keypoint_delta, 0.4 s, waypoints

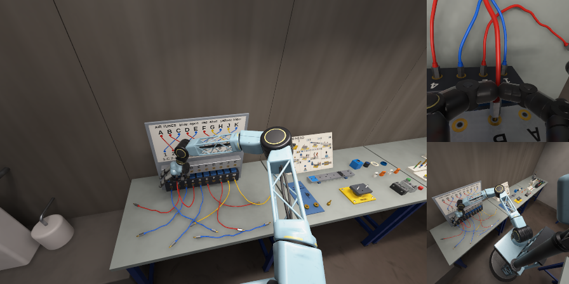R -230 812 717, -27 96 6, -94 -25 -24, 0, tips 0 -11 159, 30 95 176, 0 9 161, -30 95 176. Base. Head -9 36. Camera 1003, 0 58 81, 100 0 0

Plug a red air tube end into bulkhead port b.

R497497518499500500499500500t500518487i500500500m500472479r500500499 B500500500 E499500
